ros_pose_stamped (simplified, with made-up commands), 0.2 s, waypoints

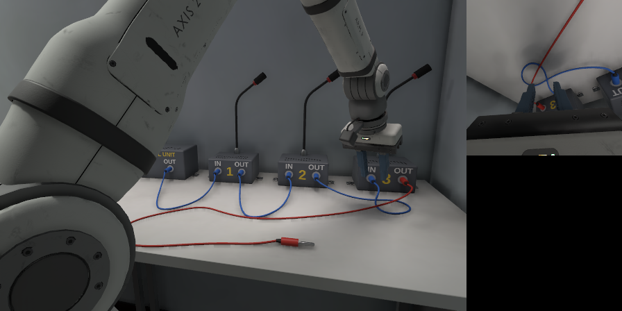R 525 -458 97, 28 -27 -92, 69 72 0, 32. Camera -120 -154 288, 98 4 -22, 3 -100 -3
pose: {position: {x: 0.5247, y: -0.4577, z: 0.0973}, orientation: {x: 0.364, y: 0.910, z: -0.075, w: 0.183}}
gripper: {position: 0.0323}

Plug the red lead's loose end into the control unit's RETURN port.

pose: {position: {x: 0.4920, y: -0.4046, z: 0.0951}, orientation: {x: 0.461, y: 0.867, z: -0.091, w: 0.165}}
